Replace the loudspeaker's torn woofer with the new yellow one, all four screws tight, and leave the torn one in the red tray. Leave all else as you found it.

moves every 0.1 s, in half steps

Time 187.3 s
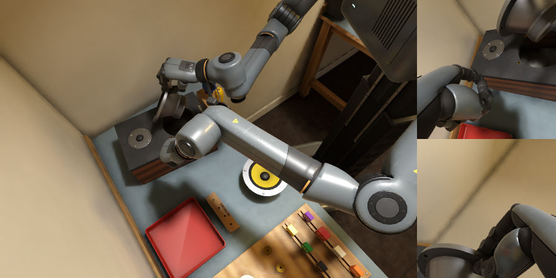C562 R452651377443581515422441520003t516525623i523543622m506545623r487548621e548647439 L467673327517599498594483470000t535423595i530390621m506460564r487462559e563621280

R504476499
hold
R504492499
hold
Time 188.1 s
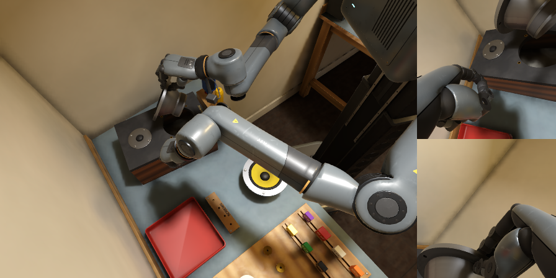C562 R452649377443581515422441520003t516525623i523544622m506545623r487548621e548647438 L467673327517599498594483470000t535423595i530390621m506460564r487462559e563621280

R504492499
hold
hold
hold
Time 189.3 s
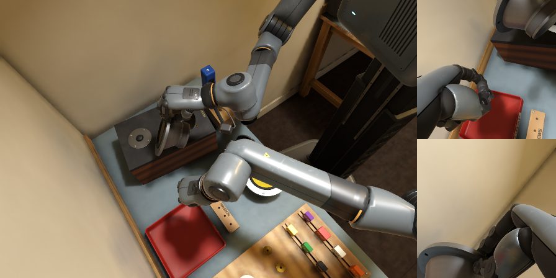C562 R457649344441581503419441504003t517525623i523544622m506544623r487548621e538647423 L482673297517599502598483490000t535423595i530390621m506460564r487462559e586621272

L504498501 B500500575
B500500576
B500500574
B500500569
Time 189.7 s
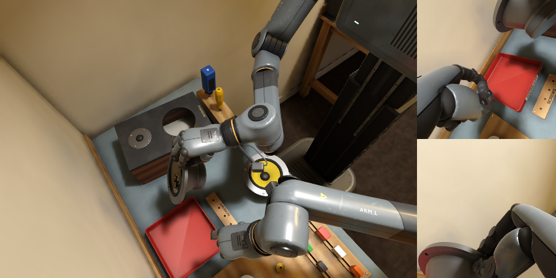C562 R471649309442581490420441485003t517525623i523544622m506544623r487548621e532647405 L506673270516599506598483512000t535423595i530390621m506460564r487462559e613621268

B500500562
B500500553
B500500542
R501494506 L499498506 B500500529
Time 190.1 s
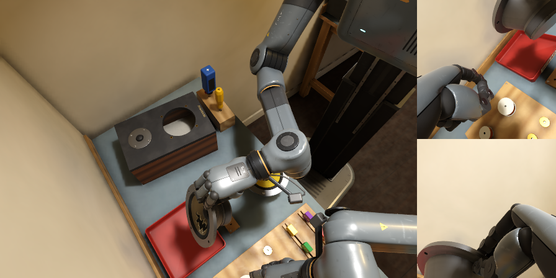C562 R486649287445581480424441472003t517525623i523544622m506544623r487548621e530647391 L527673254515599508594483528000t535423595i530390621m506460564r487462559e632621270

R499494506 B500500517
R497494507 L497498505
hold
Ri499483490m500492495
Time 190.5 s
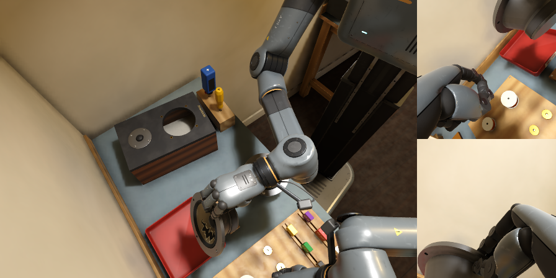C562 R488649283445581478425441470003t517525623i523544622m506544623r487548621e529647389 L530673251515599509594483531000t535423595i530390621m506460564r487462559e635621271

hold
hold
R506492501
hold
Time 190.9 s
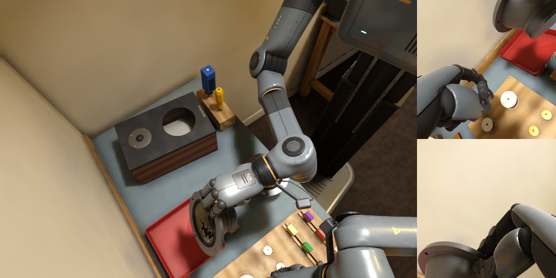C562 R488649284445581479425441470003t517525623i523543622m506544623r487548621e529647389 L530673252515599509594483531000t535423595i530390621m506460564r487462559e635621270

hold
hold
R503470504
R504444501
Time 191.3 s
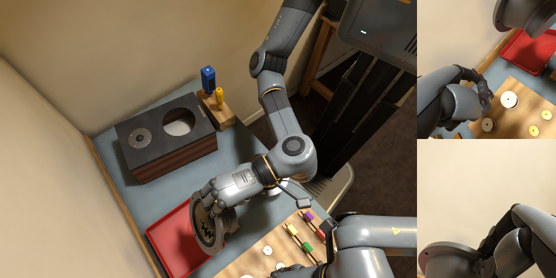C562 R488647284445581479425441470003t517525623i523543622m506544623r487548621e529647389 L530673252515599509594483531000t535423595i530390621m506460564r487462559e635621270

R504416501
R496406501
R471422497500494500500
R444454493500490502500e464480500
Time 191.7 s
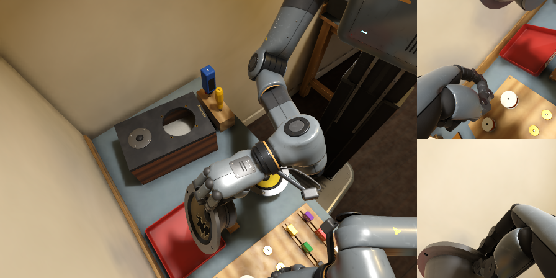C562 R485631283446581478425441469003t517525623i523544622m506544623r487548621e527644384 L530673252515599509594483531000t535423595i530390621m506460564r487462559e635621270

R419478489498488502500e455480512
R407490488498484502500e456478516
R404496486498484502500e460478517
R409494487496484503500e462476515
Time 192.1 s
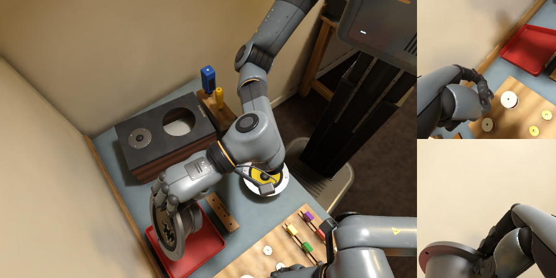C562 R466629279447580472430440461002t517525623i523544622m506544623r487548621e517639386 L530673252515599509594483531000t535423595i530390621m506460564r487462559e635621270

R419502489496484503500e466478512
R430514492498486502500
R457546495498492502500
R484580499
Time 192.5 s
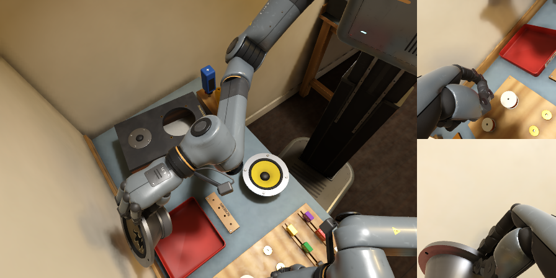C562 R450634277449579466435439456002t517525623i523544622m506544623r487548621e513636388 L530673252515599509594483531000t535423595i530390621m506460564r487462559e635621270

R500602502
R504598501e520518509
R507598503e515514506
R505598503t504529491i499482490
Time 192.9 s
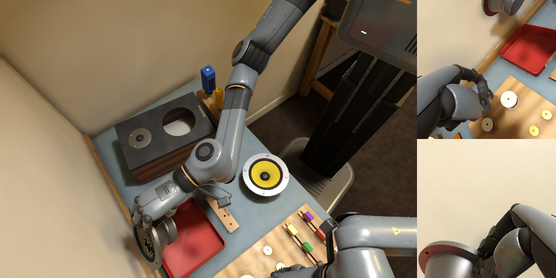C562 R450657276449579466435438456002t518525623i523544622m506544623r487548621e517640390 L530673252515599509594483531000t535423595i530390621m506460564r487462559e635621270

R503598506
R505588503498498502500
R505584503
R503580504498500502500
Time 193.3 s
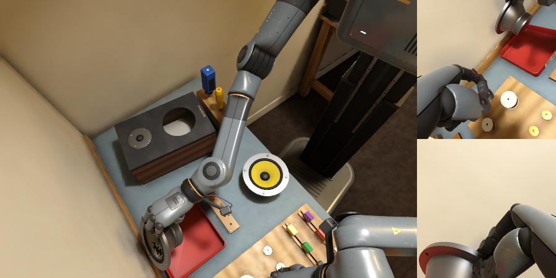C562 R450679277448578465436437456003t517524623i523543622m506543623r487548621e520642387 L530673252515599509594483531000t535423595i530390621m506460564r487462559e635621270

R505574503496500503500
R505566503
R505548505498500502500
R510532509
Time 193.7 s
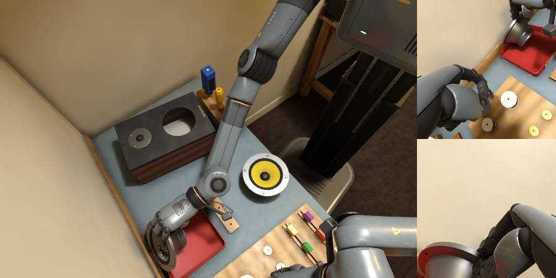C562 R450695277447576464437435456003t517524624i523543622m506543623r487548621e520639382 L530673252515599509594483531000t535423595i530390621m506460564r487462559e635621270

R521518515498500502500
R530514521496500503500
R532512523
R532508523498500502500
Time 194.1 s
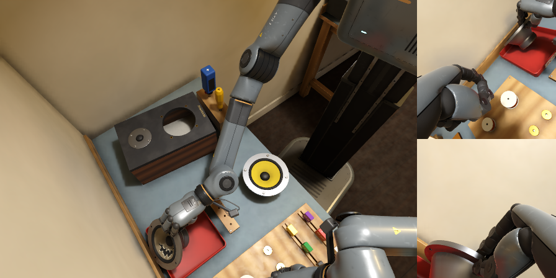C562 R455699280445575462438433458002t517524624i523542622m506543622r487548621e522642385 L530673252515599509594483531000t535423595i530390621m506460564r487462559e635621270

R532508523
R532510523
R532512523t504531489
R530520521t503524493i499488493m500496497
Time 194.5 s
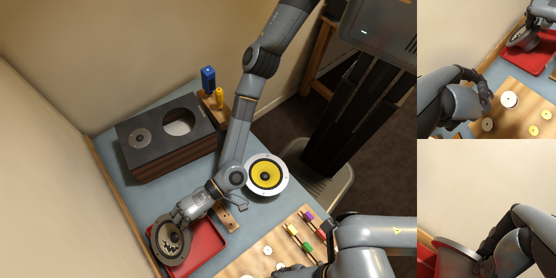C562 R462701285444574462439432458002t517523624i523541622m506542622r487548621e524646392 L530673252515599509594483531000t535423595i530390621m506460564r487462559e635621270

R527522518t501509498i500496498m500499499
R525522518t500501500i500501500m500500501r500501500
R519522515t500500499i500502501m500501501r500502500
R515522514t500502500i500501501r500501500
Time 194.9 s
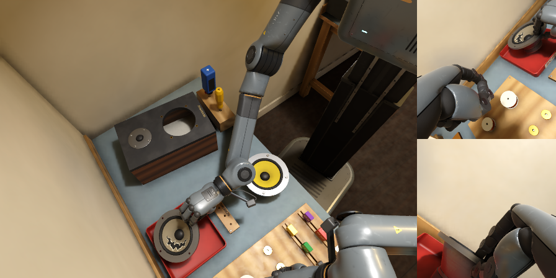C562 R467704288444574462440432458007t517519624i523542622m506544622r487548621e527647395 L530672252515599509594483531000t535423595i530390621m506460564r487462559e635621270

R514520510t500503499i500501500m500501499r500502500
R514522510t500500499i501507502m500505500r500505500
R512524508t500499499i502518501m500517501r499512500
R509524507t500496499i503532500m500527502r498524502
